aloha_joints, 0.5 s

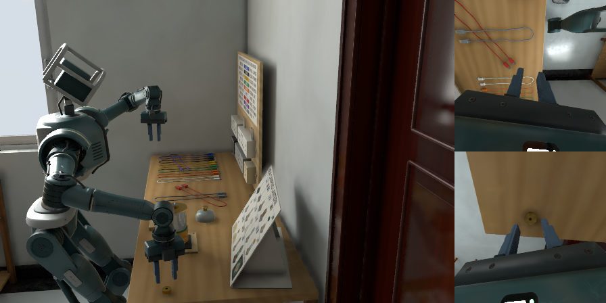R joints 76 84 -90 81 -89 77 -110, 389 -569 55, -1 0 -100, 95 30 -1, 42. L joints 108 60 -81 124 112 -105 142, 340 231 281, 0 0 -100, -97 26 0, 27. Torso joints 373. Base. Camera 440 -1783 805, 11 95 -29, 99 -12 -1
[1.883, 1.052, -1.411, 2.160, 1.950, -1.837, 2.482, 0.24, 1.318, 1.465, -1.562, 1.419, -1.558, 1.337, -1.927, 0.38, 0.373, 0.000, 0.000, 0.000]

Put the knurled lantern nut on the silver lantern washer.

[1.883, 1.051, -1.411, 2.160, 1.950, -1.837, 2.482, 0.24, 1.279, 1.451, -1.579, 1.405, -1.555, 1.277, -1.926, 0.38, 0.373, 0.000, 0.000, 0.000]
